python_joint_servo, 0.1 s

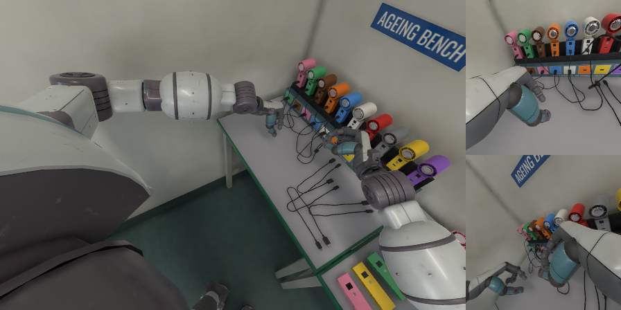R joints 30 35 -41 114 20 -34 96, 655 10 212, 23 88 -42, 97 -26 1, 0, tips 24 47 133, 28 62 135, 9 56 79. L joints 59 56 -71 104 43 -41 62, 682 194 109, 0 -34 -94, -100 4 -2, 12, tips 21 -35 153, 23 -81 155, 9 -55 93. Torso joints 555. Base. Camera 107 39 743, 48 31 -82, 54 -84 0
right.servo_j([0.520, 0.619, -0.711, 1.989, 0.343, -0.600, 1.670])
right.gripper.move(0.000)
right.move_thumb(0.024, 0.047, 0.133)
right.move_index(0.028, 0.062, 0.135)
right.move_middle(0.009, 0.056, 0.079)
left.servo_j([1.026, 0.972, -1.240, 1.818, 0.754, -0.724, 1.086])
left.gripper.move(0.012)
left.move_thumb(0.021, -0.035, 0.153)
left.move_index(0.023, -0.081, 0.155)
left.move_middle(0.009, -0.055, 0.093)
torso.move(0.555)
base.move(0.000, 0.000, 0.000)

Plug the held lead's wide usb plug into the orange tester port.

right.servo_j([0.464, 0.654, -0.684, 2.061, 0.333, -0.610, 1.677])
right.move_thumb(0.026, 0.056, 0.129)
right.move_index(0.030, 0.053, 0.129)
right.move_middle(0.009, 0.055, 0.079)
left.servo_j([1.005, 0.955, -1.231, 1.873, 0.683, -0.770, 1.156])
left.move_thumb(0.021, -0.035, 0.154)
